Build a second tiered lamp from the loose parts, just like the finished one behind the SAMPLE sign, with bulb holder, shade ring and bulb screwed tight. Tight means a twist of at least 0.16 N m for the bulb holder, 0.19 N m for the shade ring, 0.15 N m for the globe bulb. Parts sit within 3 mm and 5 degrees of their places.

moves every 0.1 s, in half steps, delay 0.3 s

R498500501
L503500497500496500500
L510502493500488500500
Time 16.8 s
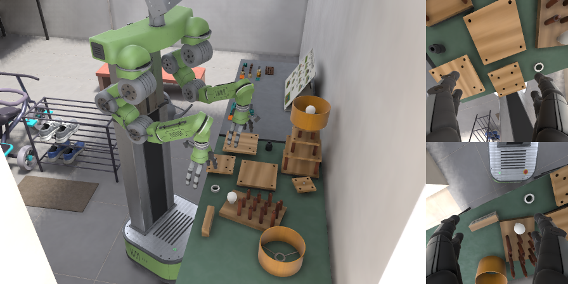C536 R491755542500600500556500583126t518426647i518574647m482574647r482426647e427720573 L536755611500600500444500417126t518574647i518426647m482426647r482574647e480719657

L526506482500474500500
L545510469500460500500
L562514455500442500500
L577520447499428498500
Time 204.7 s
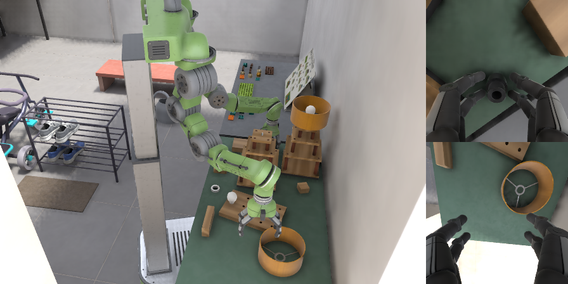C536 R541750464500600500600500496105t518440647i518560647m482560646r482440647e495704524 L580802654500600500444500583042t518529646i518471647m482471647r482529647e507717640

Lt500495500i500505500m500505500r500495500
Lt500495500i500505500m500505500r500495500
Lt500495500i500505500m500505500r500495500
Lt500495500i500505500m500505500r500494500
Lt500495500i500505500m500505500r500494500
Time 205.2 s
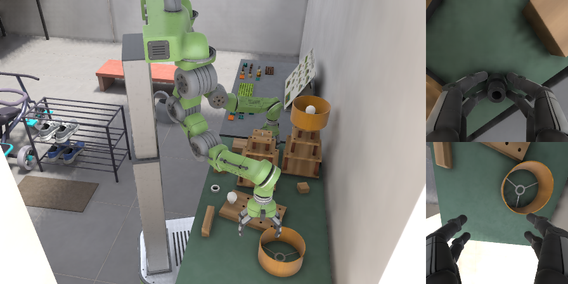C536 R541750464500600500600500496105t518440647i518560647m482560646r482440647e495704524 L580802654500600500444500583030t518523646i518477647m482477647r482523647e507717640

Lt500495500i500505500m500506500r500494500
Lt500496498i500507497m500508497r500492497
Lt500486494i500521490m500521490r500479490
Lt500478489i500533482m500533482r500468482
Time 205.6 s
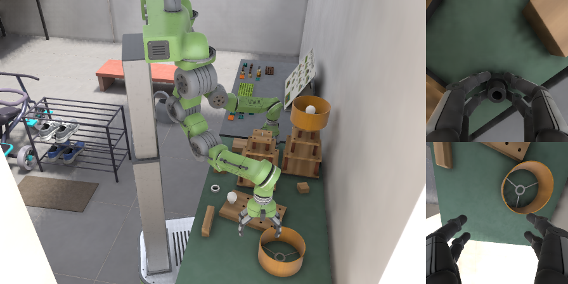C536 R541750464500600500600500496105t518440647i518560647m482560646r482440647e495704524 L580802654500600500444500583020t518518647i518482647m482482647r482518647e507717640

Lt500476487i500534481m500534480r500466480
L498488501t499477488m500533482
L498478501t499478489m500532482
L498468501t499479489
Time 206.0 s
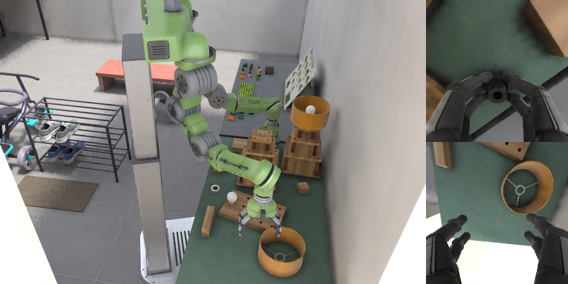C536 R541750464500600500600500496105t518440647i518560647m482560646r482440647e495704524 L580802654500600500444500583012t520514645i518485645m482486645r482515646e507717640

L498466501500496500500
L498462499500490500500
L497458497500484500500
L494444493498474501500
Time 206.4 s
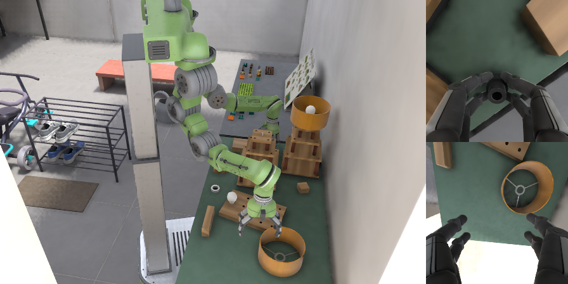C536 R541750464500600500600500496105t518440647i518560647m482560646r482440647e495704524 L580796654500600500443500582012t520513645i518485645m482486645r482515645e506717639

L490426486498466501500
L481408470501454502500
L472398454501446502500
L462400438501442502500
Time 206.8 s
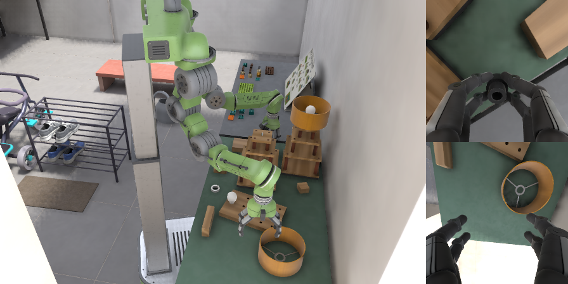C536 R541750464500600500600500496105t518440647i518560647m482560646r482440647e495704524 L579787653501600500432501574012t520513645i518486645m482486645r482515645e503717638

L456408425499440502500
L457408423499440502500
L460404426499440502500
L467402426498440501500
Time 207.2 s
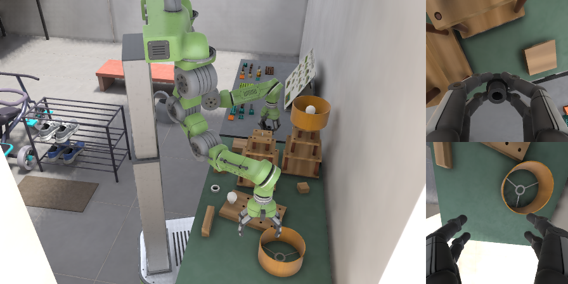C536 R541750464500600500600500496105t518440647i518560647m482560646r482440647e495704524 L573767642501600501410500543011t520513645i518486645m482486645r482515645e496717634

L472404423498440501500t498480490i501532482m501532482r501467481
L474410416499440502500
L476420407499440502500
L476436401499444502500i501532482m501532482r501467481
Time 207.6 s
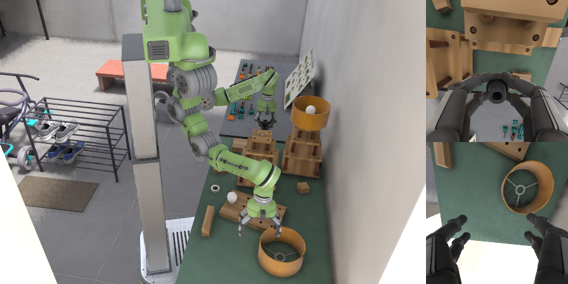C536 R541750464500600500600500496105t518440647i518560647m482560646r482440647e495704524 L566747627502600500400502502011t520513645i518486645m482486645r482515645e493711630

L479450402499448502500i501532482m501532482r501467481
L483472419498462501500t498480490i501532482m501532482r501467481
L488492441498474501500i501532482m501532482r501467481
L491512467i501532482m501532482r501467481
